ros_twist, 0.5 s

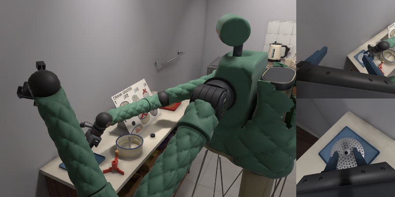R 681 431 67, 29 54 -79, 88 -47 0, 46. L 568 671 496, 80 -31 -51, -52 -78 -35, 110. Camera -222 1087 834, 54 -75 -39, -81 -58 0

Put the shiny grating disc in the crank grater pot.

right_twist: {linear: {x: 0.005, y: 0.013, z: -0.004}, angular: {x: 0.00, y: 0.01, z: 0.00}}
right_gripper: {position: 0.046}
left_twist: {linear: {x: -0.001, y: -0.001, z: 0.001}, angular: {x: 0.00, y: 0.00, z: 0.00}}
left_gripper: {position: 0.110}
